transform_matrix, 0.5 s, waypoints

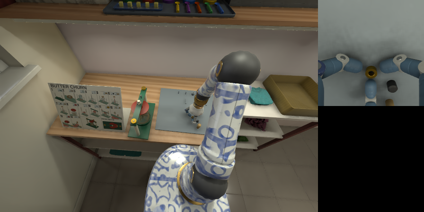R 451 -48 7, 0 0 -100, -58 -82 0, 29, tips 0 -22 133, 19 11 132, -20 11 133. Base. Camera 13 156 737, 58 4 -81, 7 -100 0
matrix: 0.817 -0.577 0.003 0.451 -0.577 -0.817 0.000 -0.048 0.002 -0.001 -1.000 0.007; gripper: 0.029; thumb: 0.000 -0.022 0.133; index: 0.019 0.011 0.132; middle: -0.020 0.011 0.133
base: 0.000 0.000 0.000

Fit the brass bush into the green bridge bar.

matrix: 0.818 -0.575 0.005 0.451 -0.575 -0.818 -0.003 -0.049 0.006 -0.001 -1.000 0.008; gripper: 0.015; thumb: 0.000 -0.015 0.133; index: 0.013 0.007 0.132; middle: -0.013 0.008 0.133
